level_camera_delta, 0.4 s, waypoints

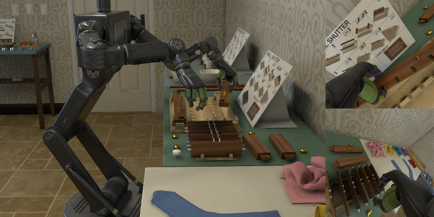R 113 433 1414, 0 100 0, 57 0 -82, 32, tips 15 24 124, 24 70 125, 6 70 125, -10 40 67, -21 39 59. L 289 488 1848, -11 99 2, -98 -12 15, 33, tips 16 -23 124, 23 -71 125, 7 -71 125, -10 -42 56, -22 -42 51. Base. Camera 588, -1 30 95, 100 2 0

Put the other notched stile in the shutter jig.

R500500500500500500501t500500500i500500500m500501501r500500500l500500501 L490526464500483501485t503470490i498515496m499515495r500500500l500500500 B499500500
